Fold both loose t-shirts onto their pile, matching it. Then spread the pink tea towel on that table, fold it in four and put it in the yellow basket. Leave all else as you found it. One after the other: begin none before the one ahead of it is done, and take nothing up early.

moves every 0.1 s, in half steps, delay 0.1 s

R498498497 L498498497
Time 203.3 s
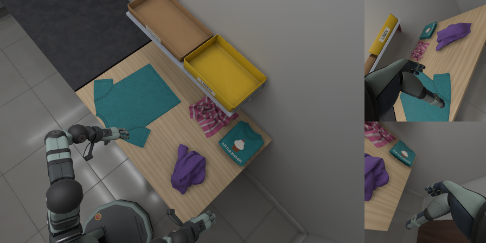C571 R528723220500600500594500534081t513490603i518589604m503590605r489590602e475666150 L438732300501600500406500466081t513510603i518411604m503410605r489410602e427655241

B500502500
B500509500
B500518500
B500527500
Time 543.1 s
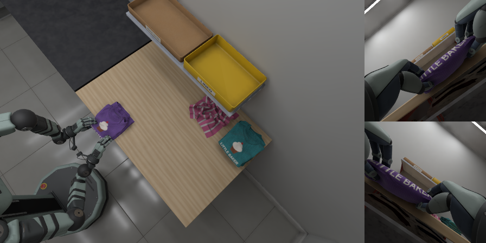C571 R414784315545544578534411531006t513529606i518548607m504548607r489543603e395756216 L393784338582545536466589469004t514470604i517453606m504454605r489459602e346714316

hold
hold
Rr502493497
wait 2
R498490501495498504500 L502486503498500504500
R501472504494498505500 L506466508497500505500
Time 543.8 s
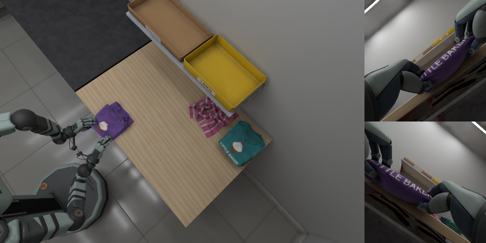C571 R414783315544545577535412532006t513530606i518548607m504548607r489541603e396756216 L393783338581546536465588468003t514469604i518453606m504454605r489460601e347713316

R505448509493498508500 L512444511495500507500
R510430513492500509500 L516428513493500508500r501503499
R518414516490500510500e547458491 L519414518492500509500
R523408523489498512500e546454494 L523410523490500510500
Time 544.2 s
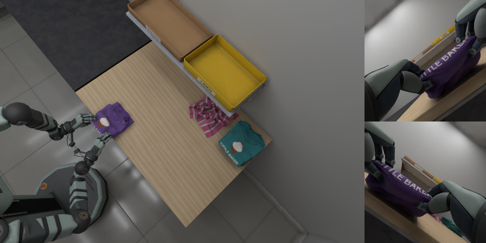C571 R416770318541553574541417537005t514529606i518548607m504547606r489539603e405749214 L397769341578552534460584464003t514469604i518453606m504454605r489461601e348695318

R524404524490498510500 L526406526489500512500r501503499
R524404524490500510500 L524406524490500510500
R522404521490500510500 L522406521490502510500
R518402516492500509500e537448501 L518404516492502509500
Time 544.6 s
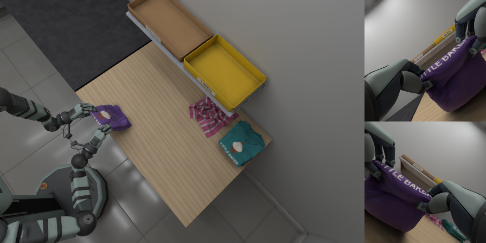C571 R422750323536562570547423543005t514529606i518548607m504547606r489539603e415737214 L402749346573561530453577457003t514469604i518453606m504454605r490461602e341672324

R515402503493500508500e533450489 L517400505493500508500
R515402490495500507500e531446478 L517402489495500507500
R521404478495500504500e528444465 L524402479495502504500
R528416470495500504500e524450456 L529412469495502504500e426510561
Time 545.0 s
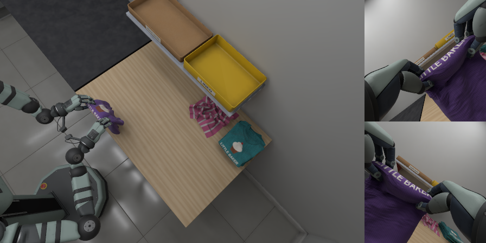C571 R427727321533567567551428547005t514529606i518548607m504547606r489539602e421725210 L407727343570566526449572454003t514469604i518453606m504454605r490462602e319660340

R536430459e517456448 L538424457e464530541
R546438448497500502500e511456443 L544432450e502538519
R548450444e508458443 L546444445498500501500e533534499
R545462444e502462445 L545456444
